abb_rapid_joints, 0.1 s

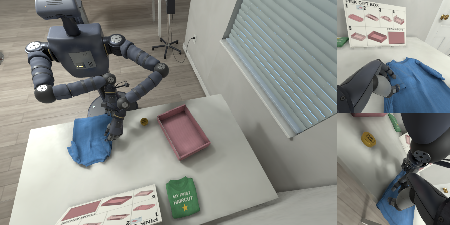R joints 88 -10 -98 99 51 -106 90, 429 113 822, 9 -33 -94, 99 16 3, 8, tips 15 30 124, 16 64 125, 6 43 74, -10 40 67, -21 39 60. L joints 78 49 -93 109 41 -34 101, 580 67 822, 7 -66 -74, -100 -6 -5, 9, tips 15 -30 125, 16 -63 125, 6 -43 75, -10 -40 66, -21 -39 60. Torso joints 557. Base. Camera 1004 294 1677, -50 17 -85, 24 97 5
T_ROB_R: MoveAbsJ [88.3,-9.6,-97.7,99.0,50.6,-106.3,90.0], vmax, fine, tool0;
T_ROB_R: g_MoveTo 8.4;
T_ROB_R: Set_thumb [14.8,29.9,124.3];
T_ROB_R: Set_index [15.5,63.6,125.1];
T_ROB_R: Set_middle [5.8,43.1,73.9];
T_ROB_R: Set_ring [-9.7,40.2,66.5];
T_ROB_R: Set_little [-21.0,39.2,59.5];
T_ROB_L: MoveAbsJ [77.7,48.6,-93.4,108.7,40.5,-33.5,101.0], vmax, fine, tool0;
T_ROB_L: g_MoveTo 8.8;
T_ROB_L: Set_thumb [14.7,-29.7,124.6];
T_ROB_L: Set_index [15.6,-63.4,125.5];
T_ROB_L: Set_middle [6.5,-43.5,74.5];
T_ROB_L: Set_ring [-10.0,-40.2,66.5];
T_ROB_L: Set_little [-20.9,-39.2,59.7];
Set_torso [557.5];
Set_base [0.0,0.0,0.0];

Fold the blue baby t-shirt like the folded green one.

T_ROB_R: MoveAbsJ [87.8,-9.8,-97.8,98.4,50.6,-107.0,91.0], vmax, fine, tool0;
T_ROB_R: g_MoveTo 8.7;
T_ROB_R: Set_thumb [15.0,29.4,124.9];
T_ROB_R: Set_index [15.5,64.3,125.7];
T_ROB_R: Set_middle [5.7,43.1,73.9];
T_ROB_R: Set_ring [-9.7,40.2,66.7];
T_ROB_R: Set_little [-20.7,39.1,59.5];
T_ROB_L: MoveAbsJ [77.3,48.4,-93.4,108.2,40.2,-33.3,101.0], vmax, fine, tool0;
T_ROB_L: Set_thumb [14.5,-29.6,124.6];
T_ROB_L: Set_index [15.5,-63.3,125.5];
T_ROB_L: Set_middle [6.4,-44.3,74.1];
T_ROB_L: Set_ring [-10.1,-41.0,66.1];
T_ROB_L: Set_little [-21.3,-38.9,59.5];
